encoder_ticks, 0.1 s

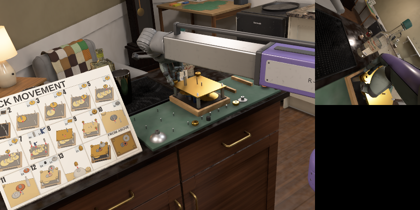R joints -37 93 299 -39 -93 69, 748 375 104, -13 -17 -98, 79 -62 0, 28, tips 14 25 122, 24 68 123, 7 69 123, -8 29 72, -17 30 62. Torso joints 710. Base. Camera -411 626 599, 88 -13 -45, -21 -97 -12
1633,3109,299,1606,995,2830,28,14,25,122,24,68,123,7,69,123,-8,29,72,-17,30,62,710,0,0,2048

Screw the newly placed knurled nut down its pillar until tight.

1637,3110,269,1623,1102,2694,29,14,25,122,24,69,123,7,70,123,-8,30,75,-17,31,66,710,0,0,2048
